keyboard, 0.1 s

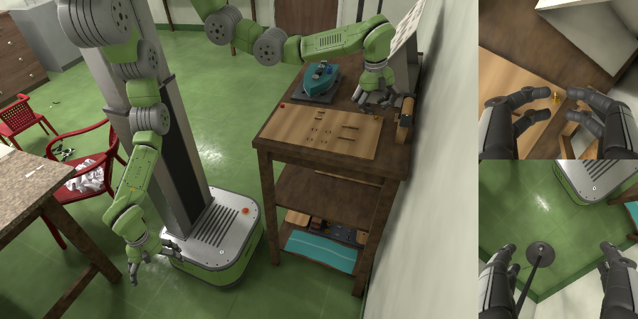R -359 793 432, 0 100 0, 90 0 44, 126, tips 18 -74 147, 18 74 147, -18 74 147, -18 -74 147. L 371 581 814, 17 99 1, 98 -17 7, 20, tips 19 18 131, 18 -18 131, -18 -18 131, -18 18 131. Base. Camera 1483, -9 67 73, 99 14 0

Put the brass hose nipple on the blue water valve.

L> x1
